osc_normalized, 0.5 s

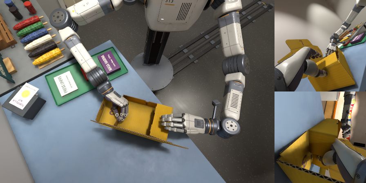R 601 -267 836, 80 -5 -60, 8 100 2, 0, tips 15 42 124, 21 57 126, 4 52 126, -13 51 120, -28 50 109. L 628 -42 914, -9 -71 -70, 9 69 -72, 61, tips 16 -15 128, 21 -88 128, 4 -94 126, -12 -98 122, -27 -97 106. Base. Camera 735 -216 1537, -36 5 -93, 1 100 5

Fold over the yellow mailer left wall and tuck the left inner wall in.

[0.000, 0.000, 0.000, 0.004, -0.007, 0.007, 1.00, 0.000, 0.000, 0.000, 0.000, 0.000, 0.000, 0.000, 0.000, 0.000, 0.000, 0.000, 0.000, 0.000, 0.000, 0.000, -0.008, -0.018, -0.044, 0.062, -0.008, 0.003, -0.57, -0.007, 0.137, -0.007, 0.000, -0.054, -0.016, -0.003, -0.009, -0.001, 0.000, 0.035, 0.000, 0.001, 0.032, 0.016, 0.000, 0.000, 0.000]
